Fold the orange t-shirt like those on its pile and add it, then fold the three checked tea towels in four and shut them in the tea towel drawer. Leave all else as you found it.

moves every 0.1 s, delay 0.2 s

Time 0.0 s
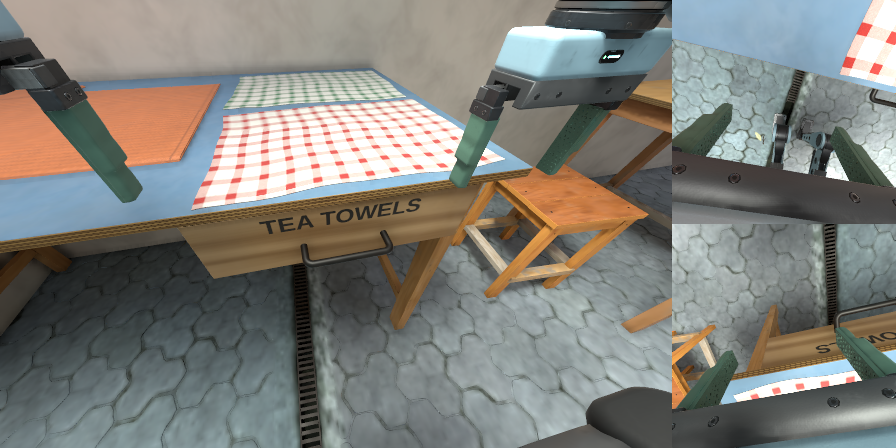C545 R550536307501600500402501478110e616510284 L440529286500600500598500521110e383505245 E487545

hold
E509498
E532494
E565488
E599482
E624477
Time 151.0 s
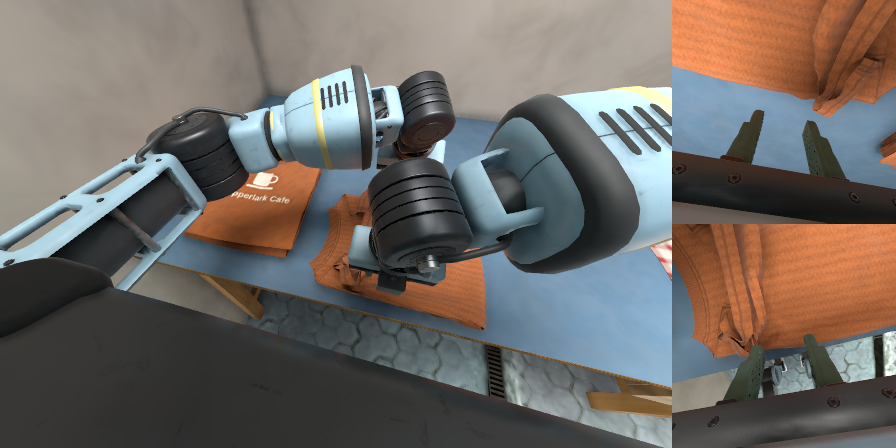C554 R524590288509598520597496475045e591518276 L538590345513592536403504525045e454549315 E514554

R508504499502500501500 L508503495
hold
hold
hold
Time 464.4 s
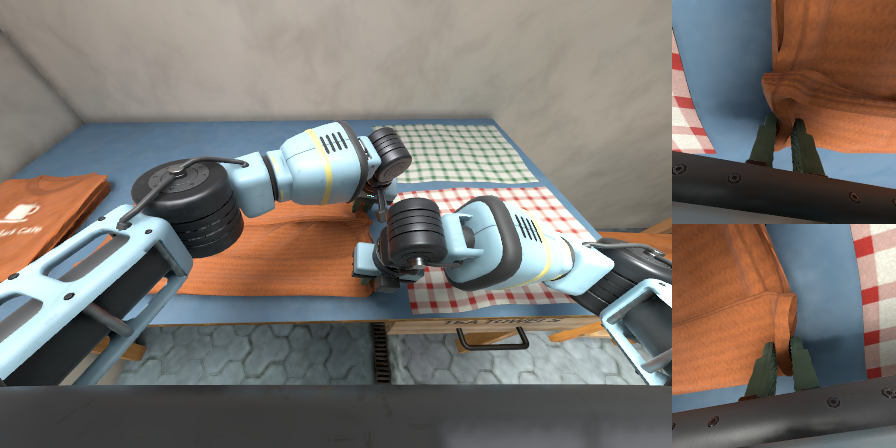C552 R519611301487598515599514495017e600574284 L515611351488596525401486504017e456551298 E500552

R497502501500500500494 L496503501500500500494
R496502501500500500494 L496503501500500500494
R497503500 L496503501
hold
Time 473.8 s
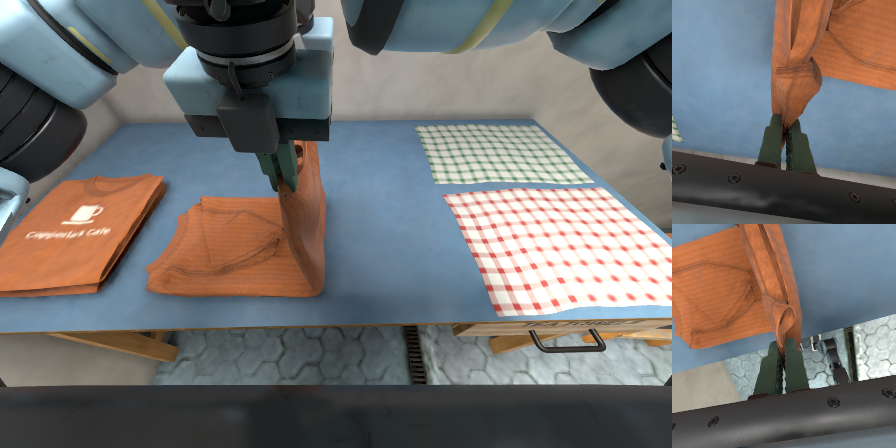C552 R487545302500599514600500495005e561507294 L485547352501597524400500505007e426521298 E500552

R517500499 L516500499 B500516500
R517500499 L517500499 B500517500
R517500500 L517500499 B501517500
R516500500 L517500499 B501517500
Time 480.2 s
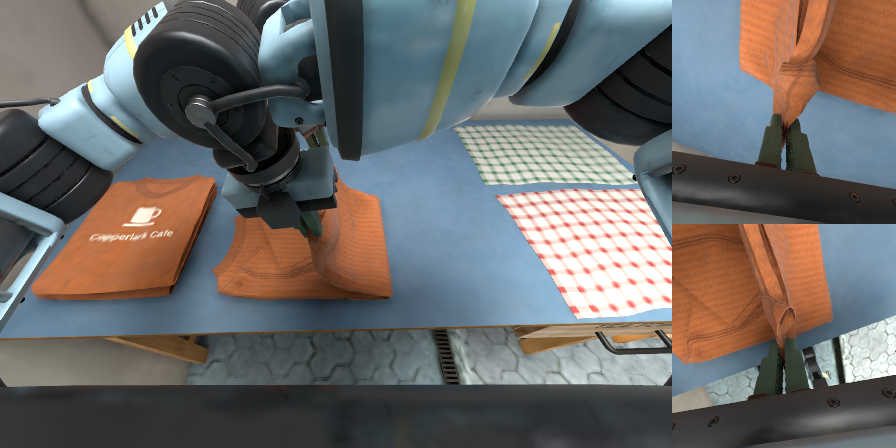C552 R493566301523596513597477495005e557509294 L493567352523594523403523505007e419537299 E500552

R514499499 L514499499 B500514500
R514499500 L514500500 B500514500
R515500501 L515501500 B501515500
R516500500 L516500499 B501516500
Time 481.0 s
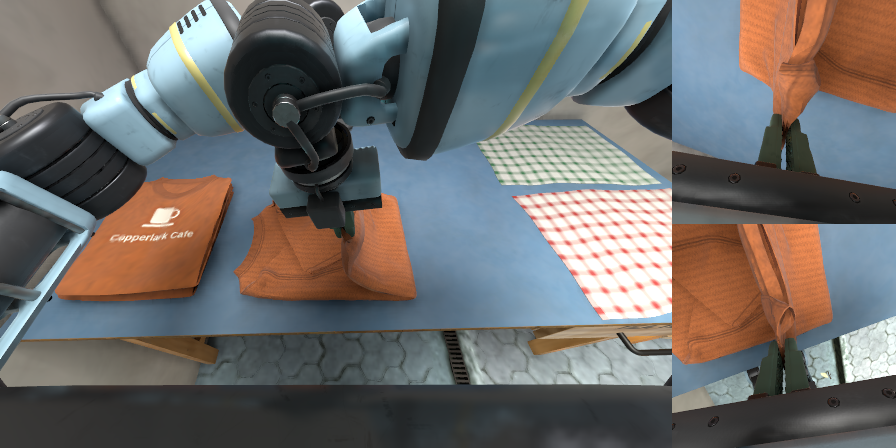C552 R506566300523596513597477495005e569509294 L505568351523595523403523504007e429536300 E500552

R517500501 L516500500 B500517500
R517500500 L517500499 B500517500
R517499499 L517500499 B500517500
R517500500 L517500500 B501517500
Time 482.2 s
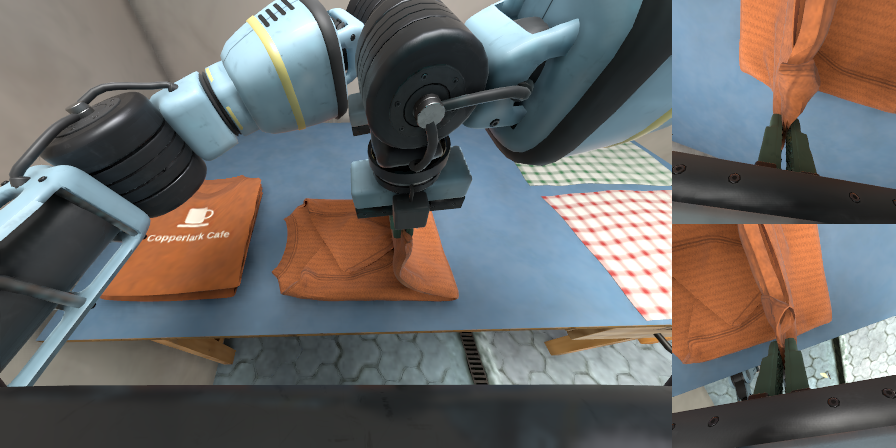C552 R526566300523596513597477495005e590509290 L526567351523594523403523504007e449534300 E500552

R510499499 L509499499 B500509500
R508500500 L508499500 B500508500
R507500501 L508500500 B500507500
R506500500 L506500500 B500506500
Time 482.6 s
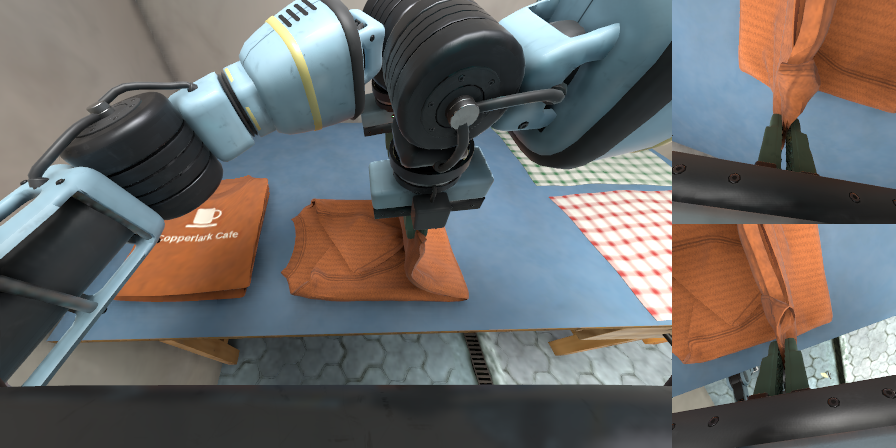C551 R531566300523596513597477495005e595510288 L530567351523594523403523505007e454533299 E500552

R504500500 L504500500 B500504500
R503500500 L503500500 B500503500
hold
R501500500
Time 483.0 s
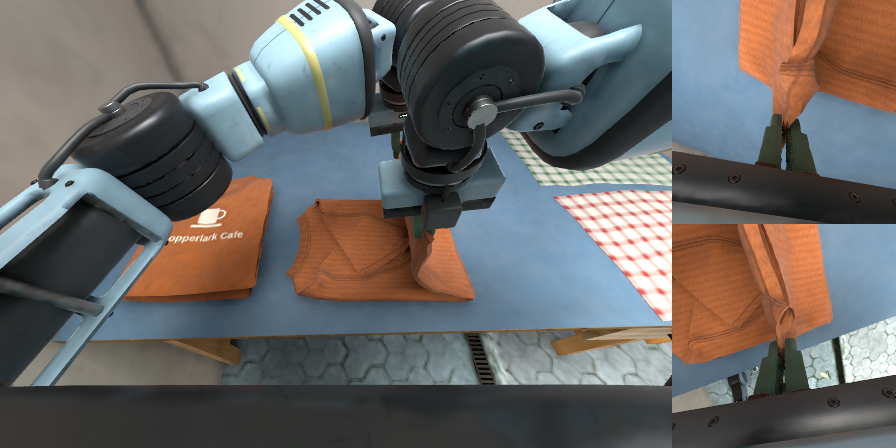C552 R533566300523596513597477495005e597510287 L533567351523594523403523504007e457533298 E500552

hold
hold
hold
hold
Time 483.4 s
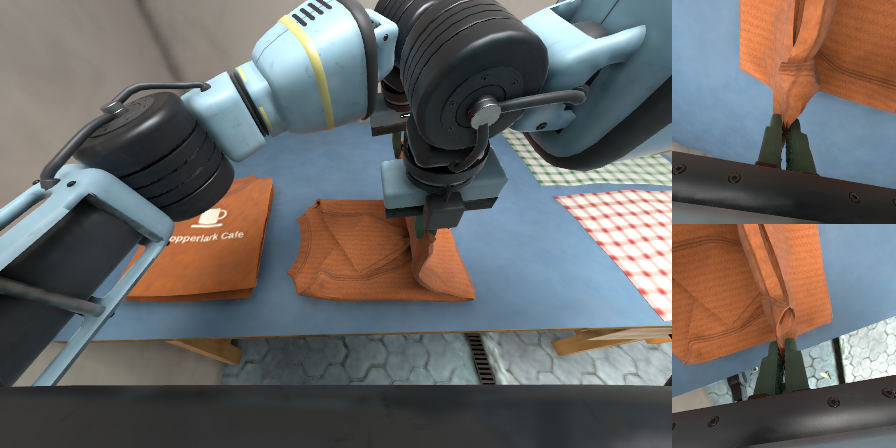C552 R534566300523596513597477495005e597510287 L533567351523594523403523504007e457533298 E500552

R496504500500500498500 L496504500500500498500
R491508500500500495500 L492508500500500495500
R486513500500500493500 L487512501499500493500
R483515500500500492500 L484515501499500492500
R483517499500500491500e463496510 L483516500500500491500
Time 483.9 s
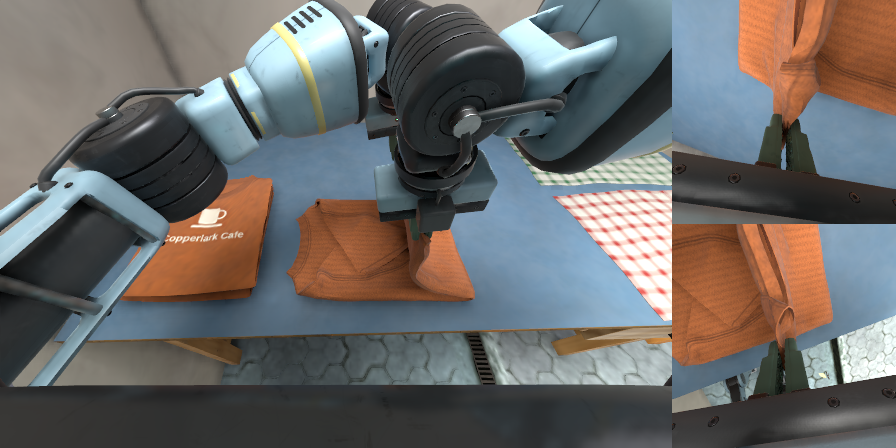C552 R532568300526596512597474495005e593510289 L532569351526594523403526504007e453535299 E500552

R482517499500500491500e461489506 L483516500500500491500
R482516500500500491500e461495506 L483516500499500491500
R483516500500500492500e464504507 L483516500499501491500
R483518500499500493500e466510507 L483517501499501492500
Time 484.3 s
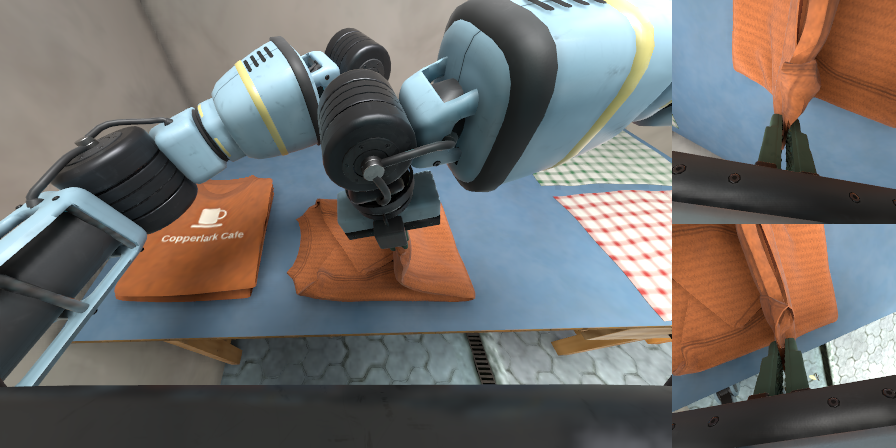C552 R525575300538592512592462495005e579509293 L525575351537590523407538504007e439544301 E500552

R482517500500500494500e468509505 L483517501500500494500
R482518499500500494500e466505502 L483517500500500495500
R482517499500499494500e465498498 L483516500500500494500
R483517500500499495500e467502498 L483517501499500494500
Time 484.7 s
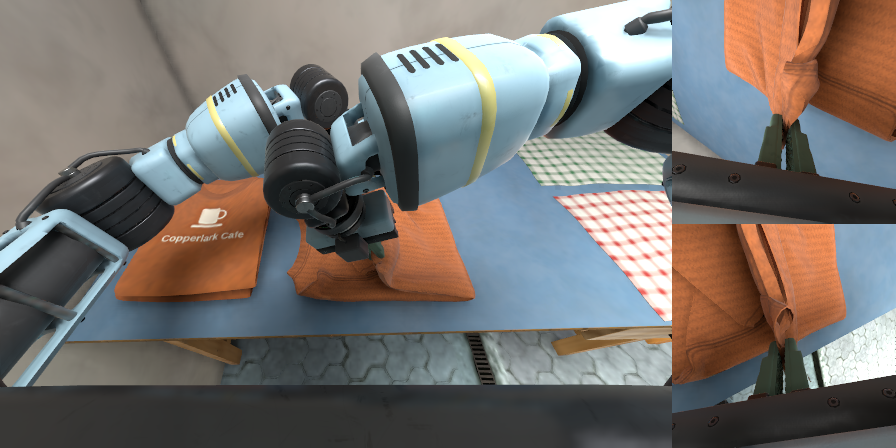C552 R517582300548587511588452496005e564511295 L517583351547585522412548504007e428552299 E500552

R484516500500500495500 L484517501499500494500
R487514500500500496500 L488513501500500496500
R490510500500500497500 L491510500500500497500
L496504500
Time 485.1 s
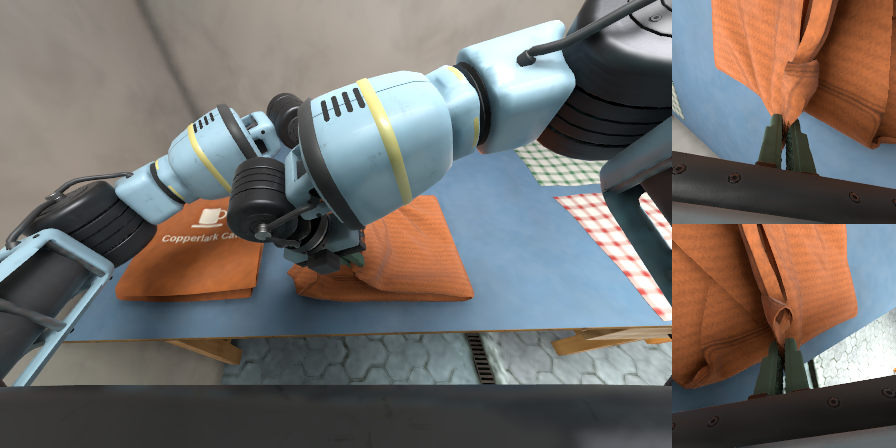C552 R510589300555583512583445496005e550513295 L510590351555581521417555504007e419560296 E500552

hold
R500500500
hold
hold
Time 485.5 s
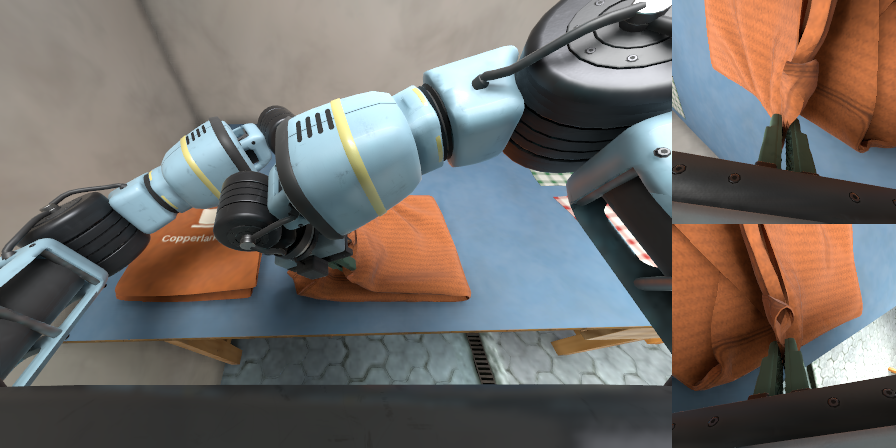C552 R508592300557581512582443496005e546516295 L508593351557579521418557504007e416562295 E500552

hold
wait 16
R501500500
R502500500 L502500500 B500502500
R504500500 L504500500 B500504500
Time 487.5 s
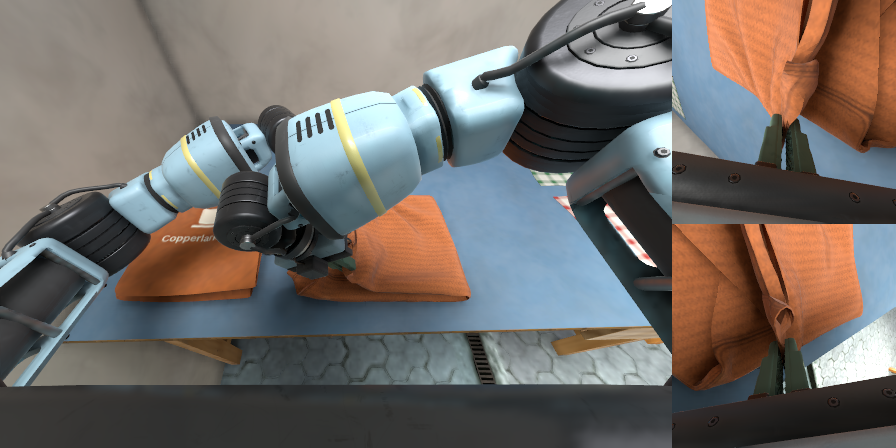C552 R507592300557581512582443496005e545516295 L508592351557580521418557504007e416562295 E500552

R506500500 L506500500 B500506500
R508500500 L508500500 B500508500
R510500500 L510500500 B500510500
R512499500 L511500500 B500512500
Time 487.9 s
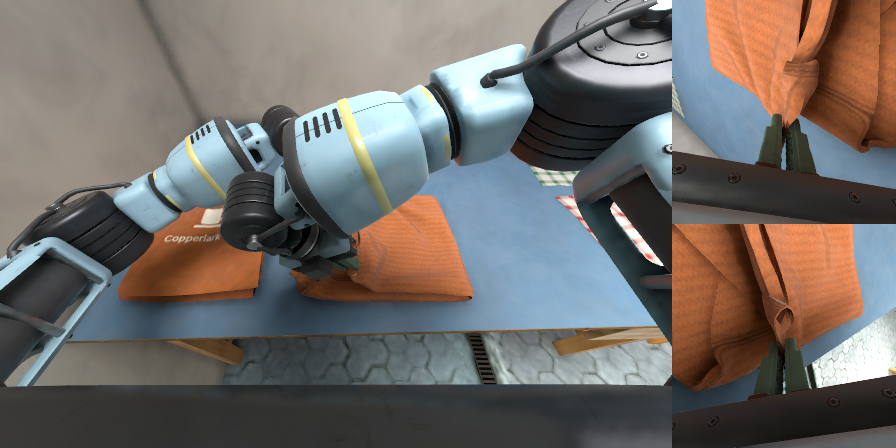C552 R510592300557581512582443496005e547516295 L510592351557580521418557504007e417562295 E500552

R513499500 L512500500 B500513500
R514500500 L515500499 B500514500
R515500500 L516500500 B501515500
R516500500 L516500500 B501516500
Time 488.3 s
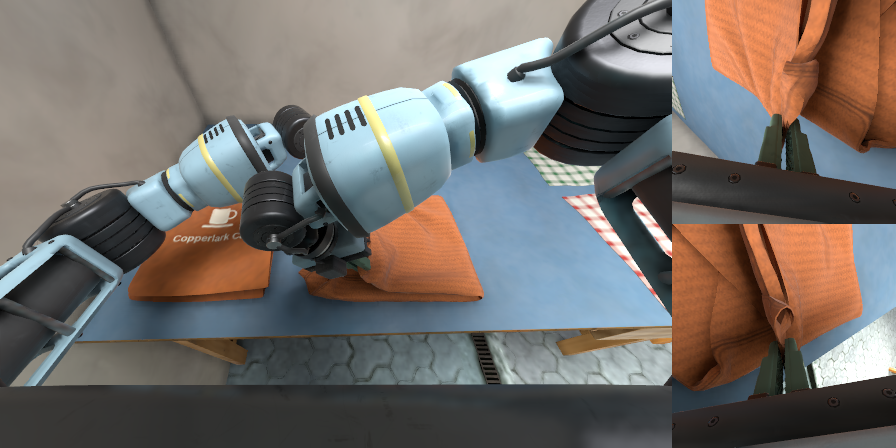C552 R515592300557581512582443496005e552515296 L515592351557580521418557504007e422562296 E500552

R516500500 L515500500 B500516500
R515500499 L515500500 B500516500
R515500499 L515499499 B500515500
R515500500 L515499500 B500514500
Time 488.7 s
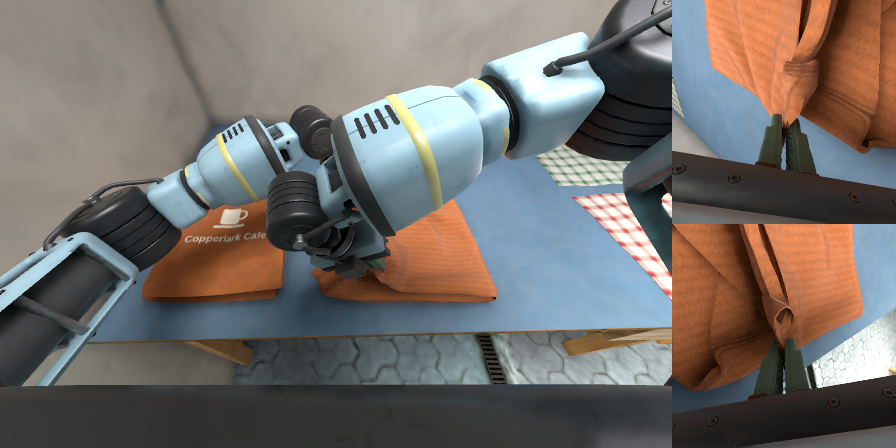C552 R522592300557581511582443496005e559513296 L522593351557580521418557504007e428562297 E500552

R514500501 L513500500 B500513500
R512500500 L512500500 B500512500
R510500500500500499500 L510500500 B500511500
R508500500 L508499500 B500509500
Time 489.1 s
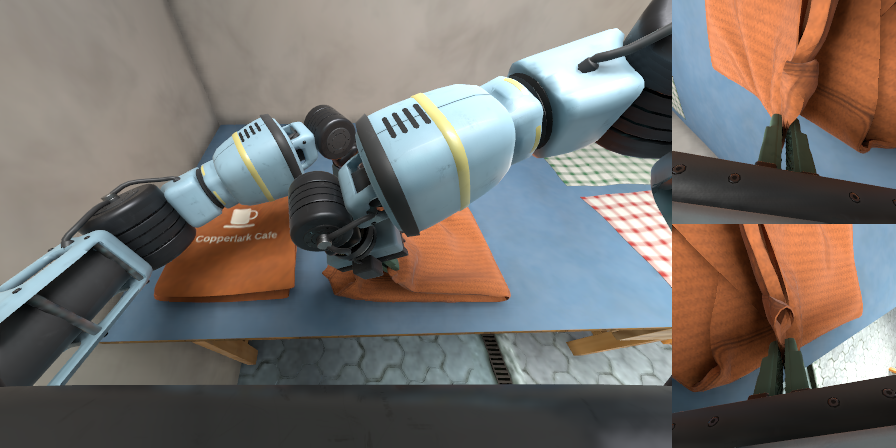C552 R528592300557581511582443496005e564513296 L528593351557580521418557504007e433561298 E500552

R506500500 L506500500 B500506500
R505500500 L505500500 B500504500
hold
hold
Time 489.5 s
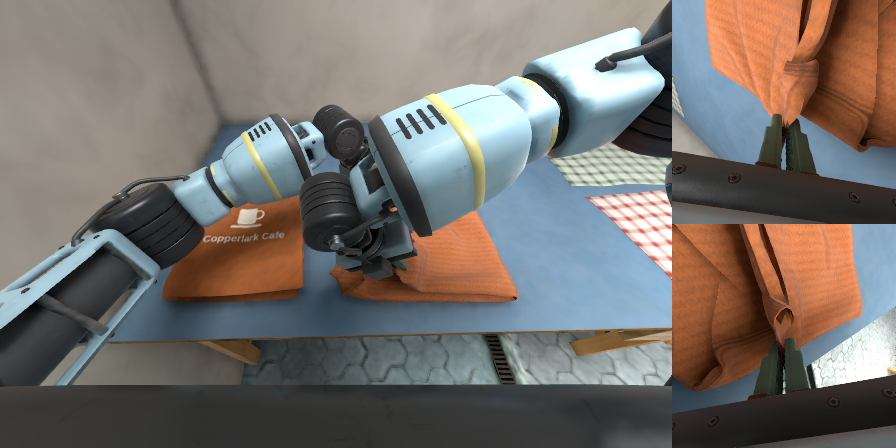C552 R531592299558581511582442496005e567512296 L531592351557580521418557504007e437561298 E500552

hold
L500500500
hold
R497500500500500499500 L497501500500500499500
R493501500500500498500 L494501500500500498500
R488503500500500496500 L490503500500500496500
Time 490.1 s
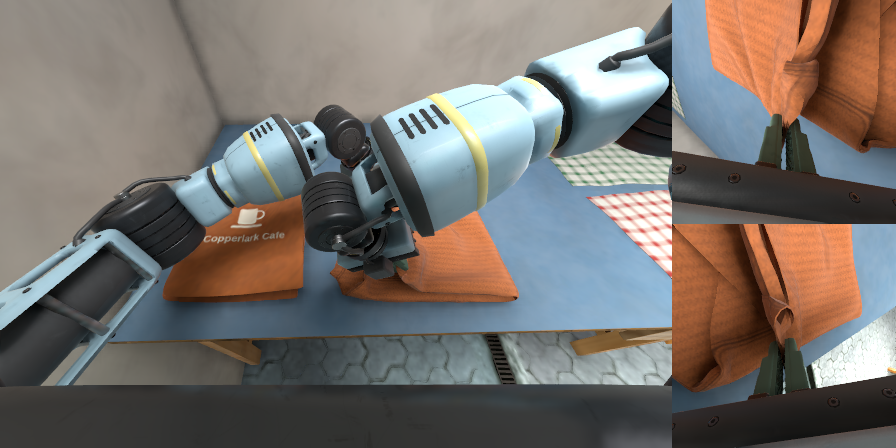C552 R531592300558581511582442496005e567512296 L531592351557580521418557504007e437561298 E500552

R485505500500500494500 L487504501500500494500
R485506499499500494500 L485507501499500494500
R486507500499500494500 L487507500499500494500
R487508500500500495500 L489508500500500494500
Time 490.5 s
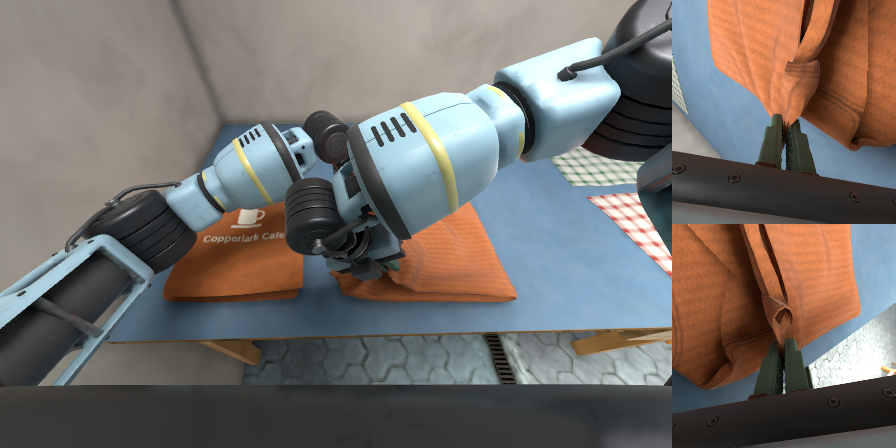C552 R527593300562578511578438496005e560514297 L527594351561576522421562504007e431564297 E500552

R488510499500500495500 L488509500500500495500
R489512499500500495500 L488512500500500495500
R490513500500500496500 L490513500500500495500
R491514500500500496500 L491514500500500496500
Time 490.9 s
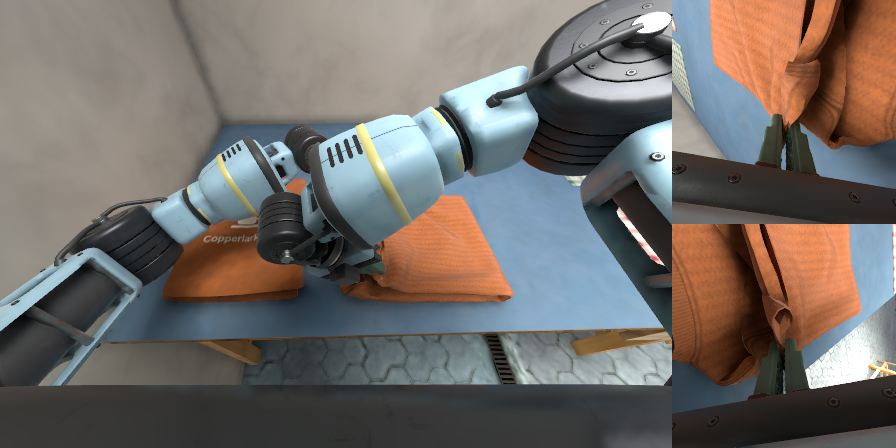C552 R521597300568573511573432497005e550519297 L522597351567571521426568503007e424569294 E500552

R493515500500500497500 L494514500500500497500
R495514500500500498500 L495512500500500498500
R497510500 L497509500499500498500
R499506500500500499500 L499505500
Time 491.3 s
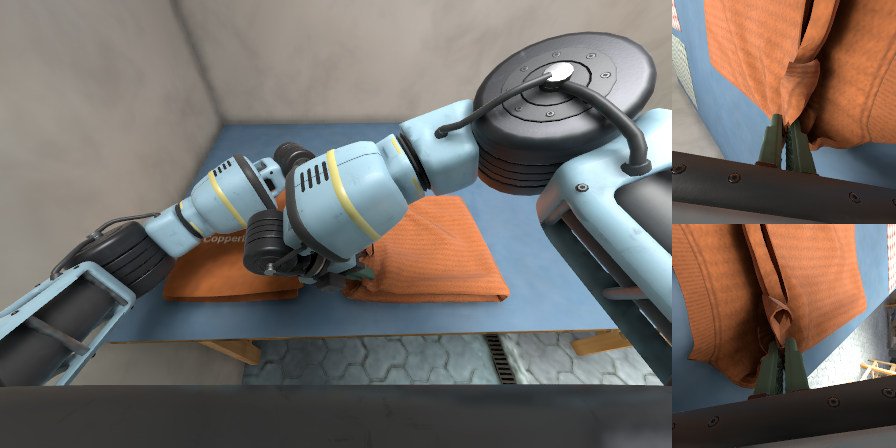C552 R517603300572568510569428497005e542525297 L518603351571567521431572504007e420575291 E500552

R499502500 L500503500
hold
hold
hold
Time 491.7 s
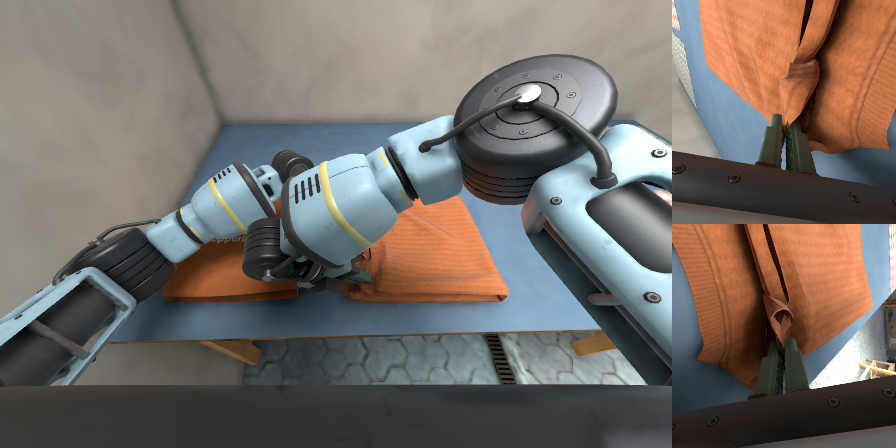C552 R517606300573567510568427497005e540527297 L518605351572566520432573503007e420576290 E500552

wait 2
R503497500500500500517 L502497500501500500516
R505494500 L504495500
L504496500
L501499500500500501500
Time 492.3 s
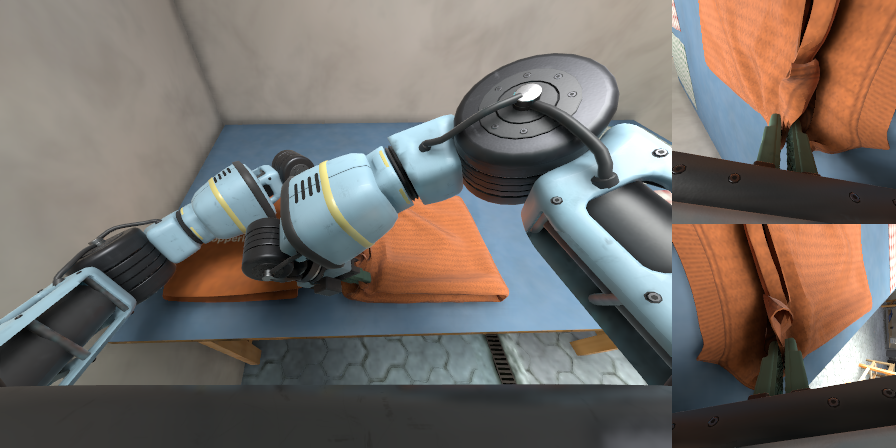C552 R517605300573568510568427497012e541527297 L518605351572566521432573503015e420576291 E500552

R497502500500500503500 L497501500500500503500
R494503500500500507500 L493503500500500507500
R491504500501500510500 L490505501501500511500
R487504501501500513500 L488504501501500513500
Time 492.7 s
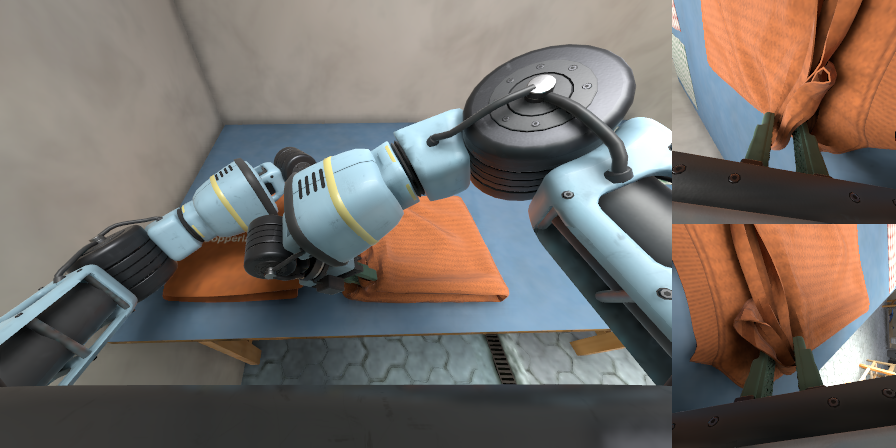C552 R517604300572569510569428497022e542526297 L518604351571567521431572504023e421575291 E500552

R486503501500500514500 L486503500501500514500
R486502501500500515500 L485502501501500514500
R486502500501500514500 L485502501501500514500
R486500500501500514504 L486500501500500514504
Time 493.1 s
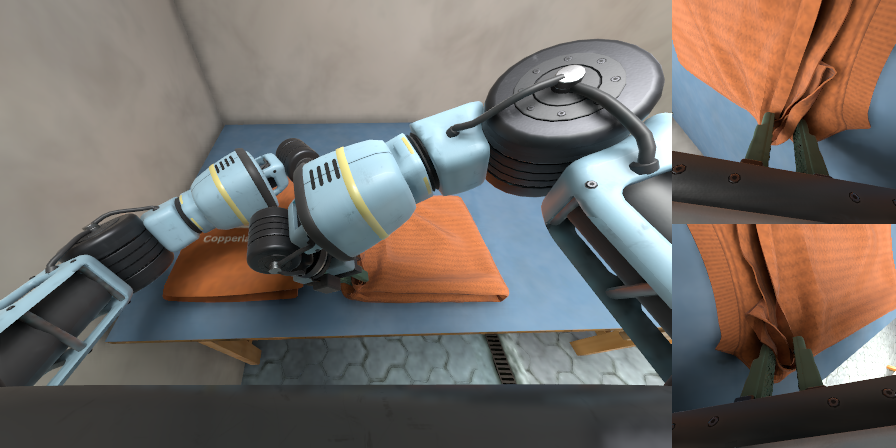C552 R512606300559580511581441496022e547525298 L513606351558579522419558504023e421570293 E500552

R487498500500500514500 L487497501500500515500
R488495501500500515510 L488495501501500515505
R490492501501500515500 L490492500501500514500e508479507
R492488501501500514511 L492489500500499514512
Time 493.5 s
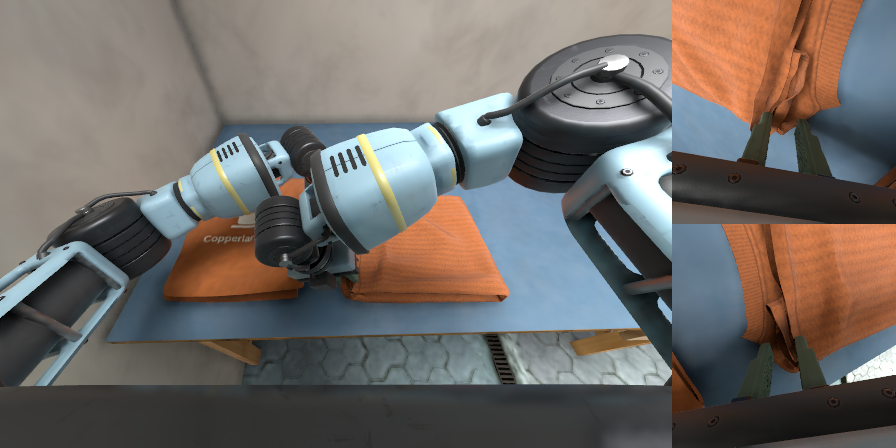C552 R506606300540591512591460496026e553524299 L507606352540589523408540505027e423564296 E500552

R496486500500500513500 L497486500500499514500
R501485499500500513512e528489497 L502485500501500513511
R507482499501500513500e533488495 L506482500501500513500
R510481498501500512505e537491494 L509480499500500512505
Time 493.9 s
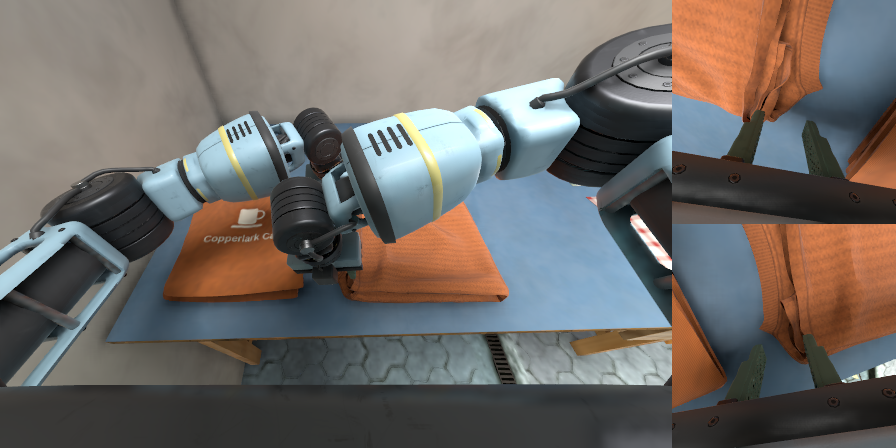C552 R503601300521597513598480496043e563522299 L504602352521595524402520504044e428556299 E500552

R510483498500500510500e532496494 L510483499500500510500
R508488498500500507500 L508488499501500507500
R504494499 L504494500
L501497501500500501500
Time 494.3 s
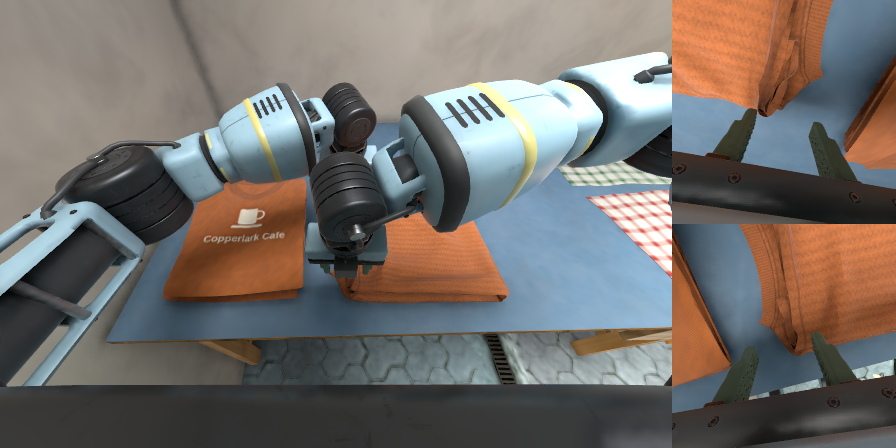C552 R506594299503599514600497496060e577518296 L507594352504597524400503505060e439547300 E500552

hold
hold
hold
hold
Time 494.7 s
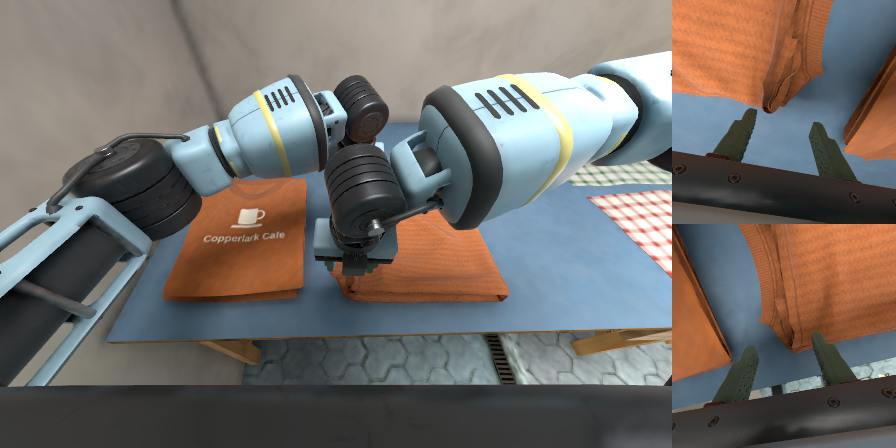C552 R507592299500599514600500496060e581518295 L509592352501597525400500505060e442546300 E500552

R501504499498500498500 L501504501498500498500
R503508497496501496500 L502509502495500496504
R504512496493501494500 L503513502492501494500
R504515495492500492500 L503516501490501493500
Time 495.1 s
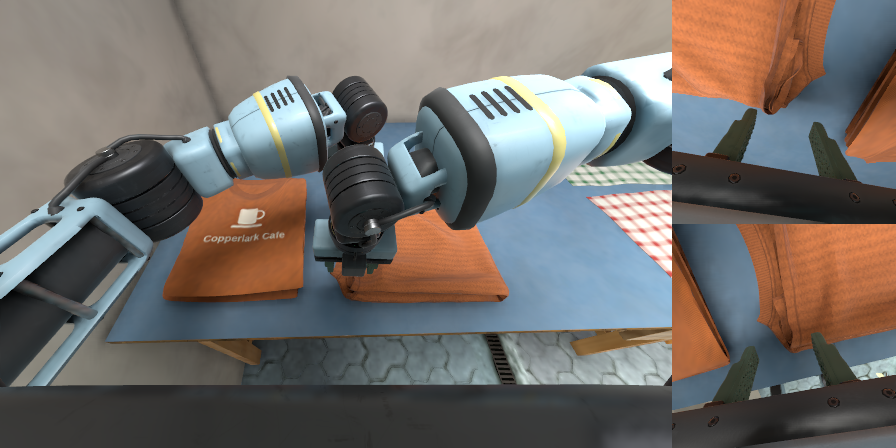C552 R508593299502599512600498495060e580518296 L509593352503597523400502505060e442546300 E500552

R504518495492500492500 L503518501490501493500
R503519496493501493500 L502519500492501494500
R502520498496501495500 L502520499495500496500
R501521500499500497500 L501520499498500498503
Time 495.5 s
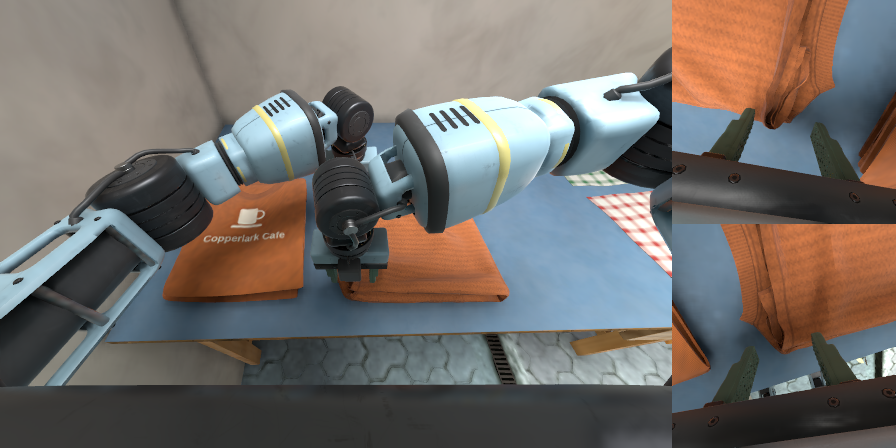C552 R510600297513599501599487495060e576522298 L510600353512599509401512505064e443551300 E500552

R500518500 L500516500500500499500
R500512500 L500511500
R500506500 L500506500
hold
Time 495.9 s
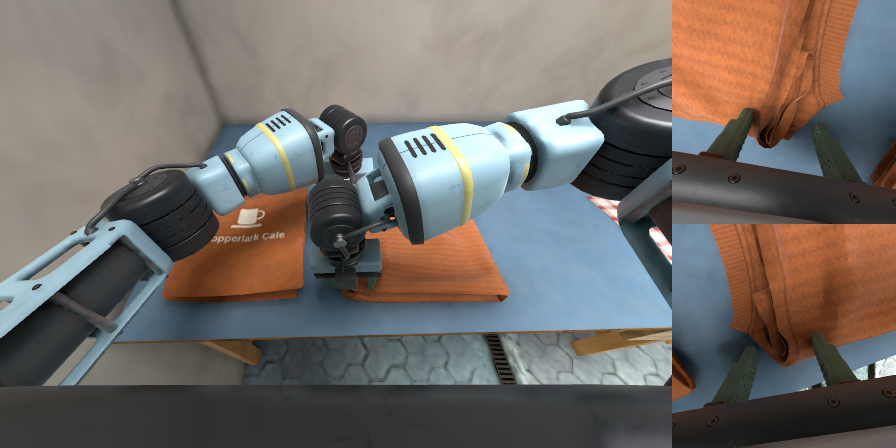C552 R510608296517599499598483495060e572527299 L510608352516599506401515505067e444556299 E500552

hold
L500500500500500499500
hold
L500500500500500500500
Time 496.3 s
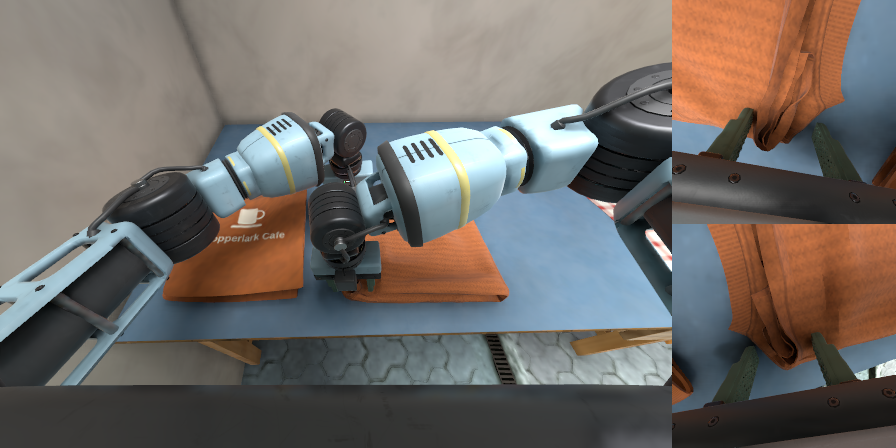C552 R510609297517599499598483495060e572528299 L510609352516599506401515505067e444556299 E500552

L500500500
R500501500500500499500 L500501500
R500502500 L500503500
R500503500 L500504500
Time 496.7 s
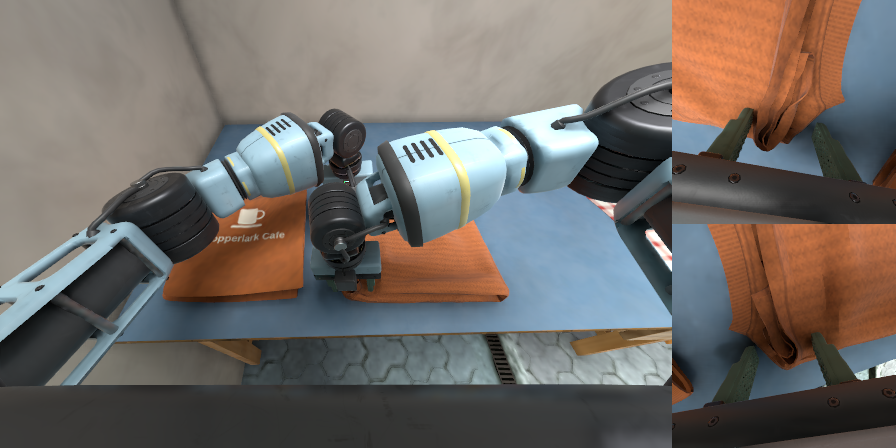C552 R510609297517599499598483495060e572528299 L510609352516599506401516505067e443557299 E500552

R501504500 L501503500
R501504500 L501503500
R501503500 L501503500
R500503500 L500504501
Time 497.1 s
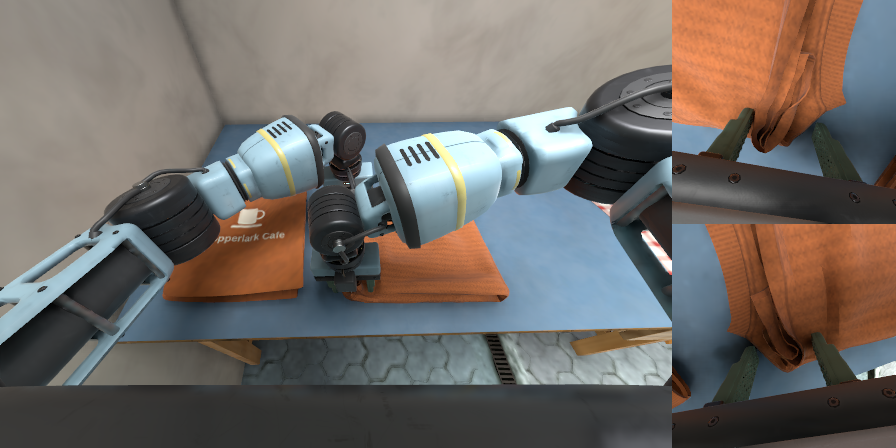C552 R510610297518598499598482495060e571529299 L511610352516599506401516505067e444557299 E500552

R501503500500500500494 L501504501500500500492
R502503500499500498500 L502504500500500499500
R503503500499500497495 L503503500500500497490
R504503500500500496500 L505503500500500496494
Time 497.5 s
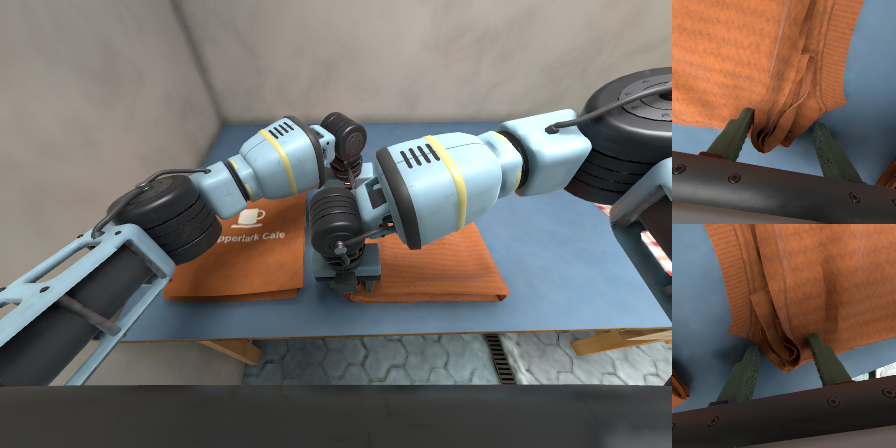C551 R510611297518598499598482495054e572529300 L511610353515599506401515505061e444557299 E500552

R505503500500500496495 L506503500500500496490
R506503500499500496500 L506503500499500496500
R506502500499500496494 L505502500499500496494
R507503500499500495500 L506503500500500495500
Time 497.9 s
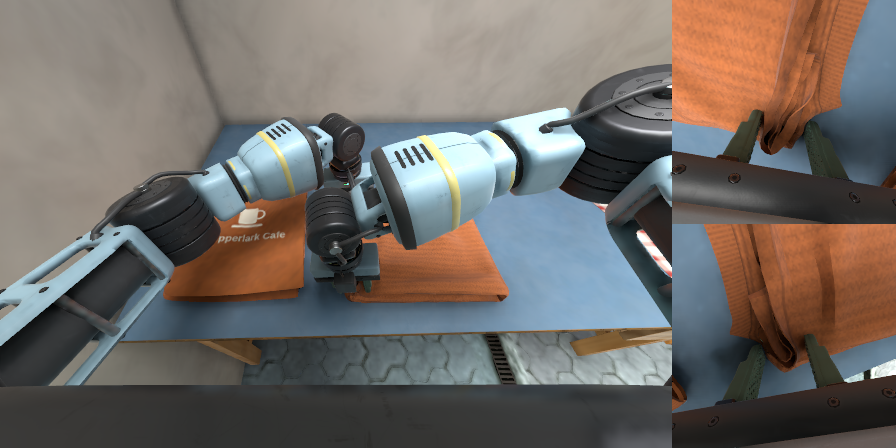C551 R511610297521598499598479495045e570529300 L512610353519598506402519505048e444558299 E500552

R506502500500500494494 L506502500500500495493
R506502500500501493500 L506503500500500494500
R505502500499501493495 L505502500500500494494
R506503500499500493500 L505503500500500493500
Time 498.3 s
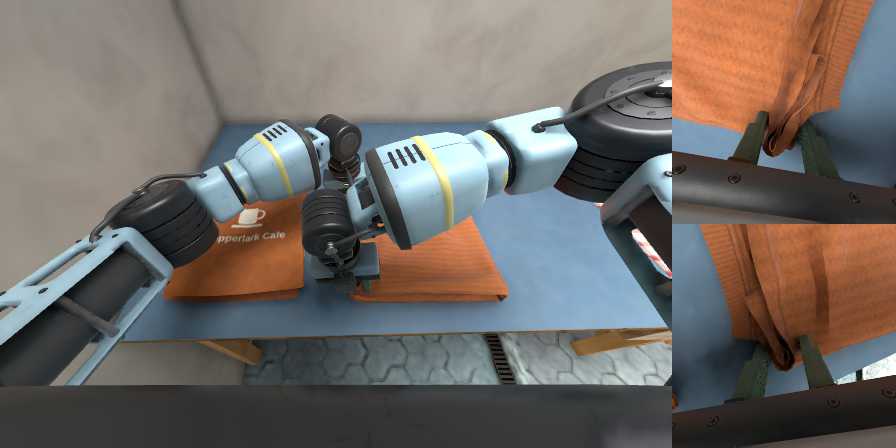C551 R512610297527596499596473496035e568528300 L513610352525597506403525505037e443559298 E500552

R506502500499500492494 L505502500499500492493
R507502500499500490500 L506503500499500490500
R505502500499500489495 L505502501500500489494
R505502500500500492500 L505502500500500491500
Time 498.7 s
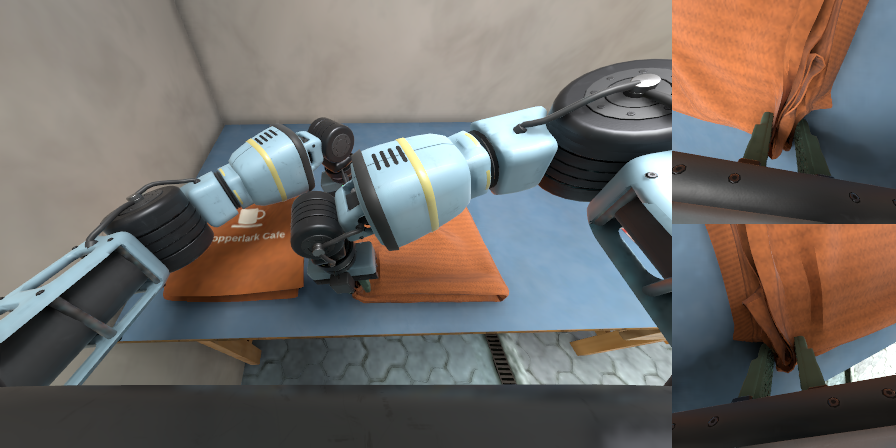C551 R513610296536593498593463495025e564528300 L515610352534594505406534504025e440562298 E500552

R504502500500500495490 L504502500500500494490
R505502500499500498490 L505502500500500497490
R503501500499500499494 L502502501500500499494
R502501500500500500494 L501503501500500500494
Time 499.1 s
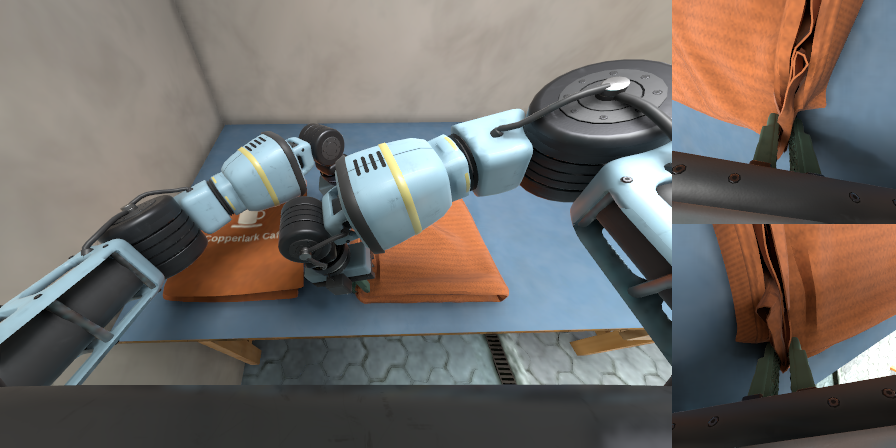C552 R515610296546589498589454496012e559528300 L516610352545589505411545504013e436565297 E500552

L499504500500500500495
R500503501 L499504500500500501495
L499504501499500501495
hold
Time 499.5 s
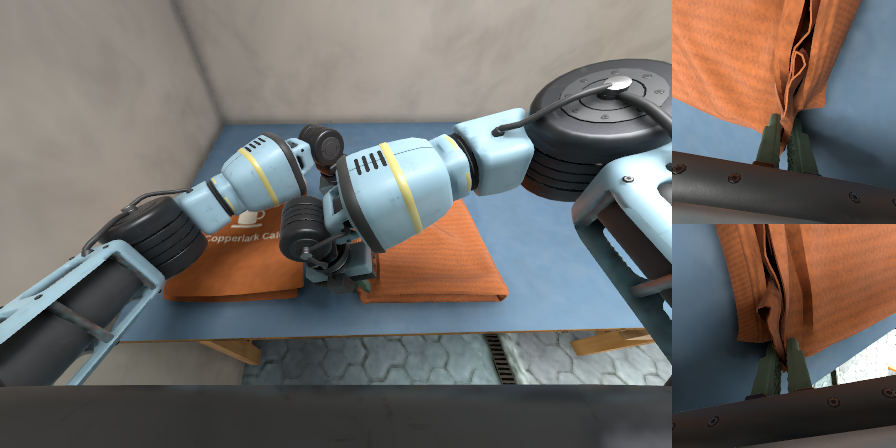C551 R515610296546589498589454496009e559528300 L517609352546588505411546505009e436566297 E500552

hold
R501497500 L499499501
R501491500 L499493500500500502500
R501485501500500502500 L500486500
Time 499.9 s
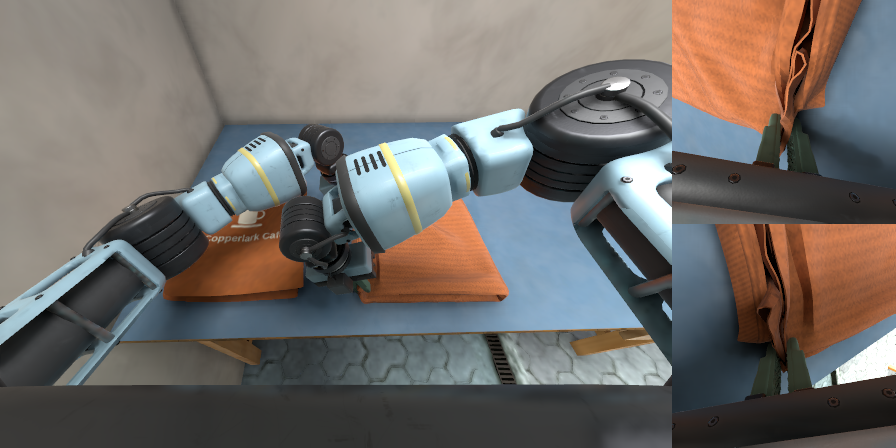C551 R515610296546589497588454496009e559528300 L517609352546589505411546504009e436566297 E500552

R501480500 L501480501500500502500
R502477500500500502500 L502476501500500502500
R502476500500500503500 L502476500500500503500
R502477500500500503500 L501477500500500503500
